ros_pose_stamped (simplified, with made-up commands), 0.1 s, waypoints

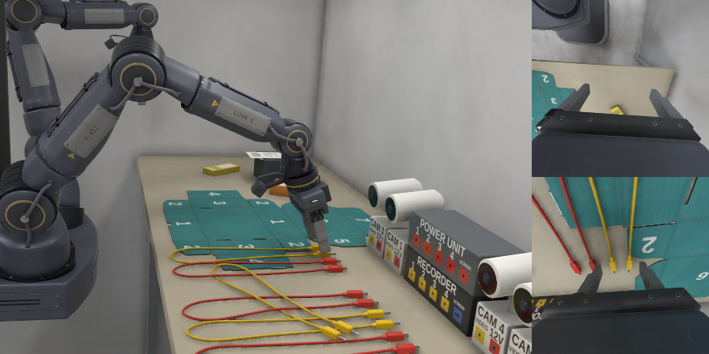R 622 -263 32, 34 1 -94, -3 100 0, 67. L 283 380 219, 0 0 -100, 0 100 0, 110. Base. Camera 234 -1405 466, 22 94 -25, 97 -21 7
right_pose: {position: {x: 0.6216, y: -0.2629, z: 0.0316}, orientation: {x: -0.013, y: 0.985, z: 0.003, w: 0.173}}
right_gripper: {position: 0.0675}
left_pose: {position: {x: 0.2831, y: 0.3800, z: 0.2187}, orientation: {x: 0.000, y: -1.000, z: 0.000, w: 0.001}}
left_gripper: {position: 0.1100}
base: {forward: 0.0000, left: 0.0000, turn_left: 0.000}

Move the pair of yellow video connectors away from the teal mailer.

right_pose: {position: {x: 0.6213, y: -0.2622, z: 0.0177}, orientation: {x: -0.012, y: 0.985, z: 0.004, w: 0.170}}
right_gripper: {position: 0.0645}
left_pose: {position: {x: 0.2827, y: 0.3799, z: 0.2188}, orientation: {x: 0.000, y: -1.000, z: 0.000, w: 0.000}}
base: {forward: 0.0007, left: 0.0005, turn_left: 0.001}
